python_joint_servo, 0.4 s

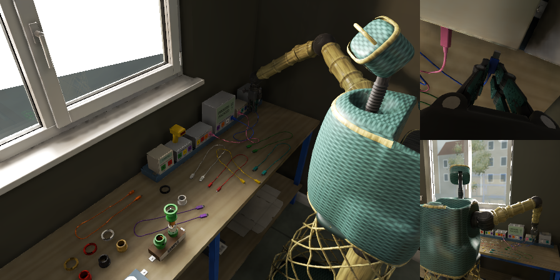R joints 113 40 22 74 -50 -50 5, 835 -528 87, 0 0 -100, 4 -100 0, 15. Torso joints 787. Camera -109 1064 1162, 52 -62 -59, -77 -64 1
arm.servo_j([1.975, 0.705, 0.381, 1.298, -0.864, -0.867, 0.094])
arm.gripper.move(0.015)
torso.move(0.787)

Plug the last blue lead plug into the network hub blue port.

arm.servo_j([1.942, 0.682, 0.402, 1.240, -0.841, -0.887, 0.073])
arm.gripper.move(0.000)
